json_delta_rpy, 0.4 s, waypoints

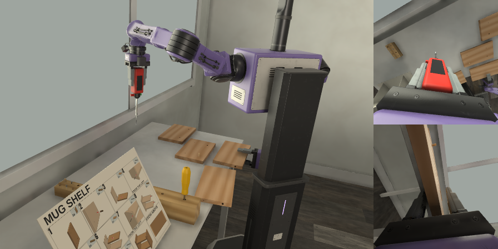R 226 -2 769, 64 76 0, 0 0 100, 50. L 249 551 1162, 0 0 -100, 26 -96 0, 46. Base. Camera -1038 844 1458, 87 -36 -34, -36 -93 7

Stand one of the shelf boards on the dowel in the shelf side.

{"right": {"position": {"x": 0.3, "y": -0.5, "z": -0.2}, "grip": 0.11}, "left": {"position": {"x": -0.3, "y": -0.7, "z": 1.3}, "grip": 0.38}, "base": {"forward": -0.1, "left": 0.0, "turn_left": 0.0}}
